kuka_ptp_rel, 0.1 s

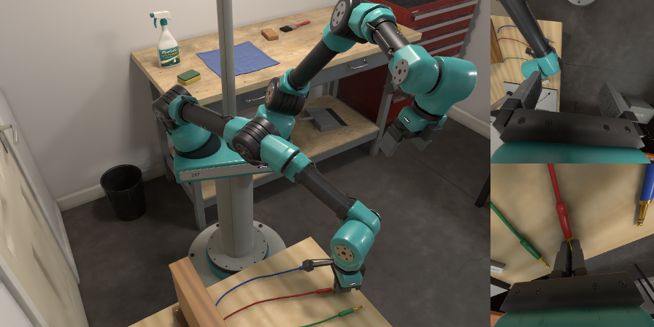R joints -33 84 40 -17 68 132, 735 208 21, 0 1 -100, -100 1 0, 5. L joints -3 28 66 -8 95 20, 624 345 408, -14 -20 -97, -27 95 -16, 94. Camera 1307 -134 980, -76 11 -64, 16 99 -2

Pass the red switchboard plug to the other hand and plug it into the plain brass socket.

R: PTP_REL {A1 -0.34, A2 -1.43, A3 0.82, A4 -0.50, A5 1.01, A6 -1.67}
R: GRIP(0.0)
L: PTP_REL {A1 -0.10, A2 0.44, A3 -0.03, A4 1.02, A5 -0.14, A6 1.24}
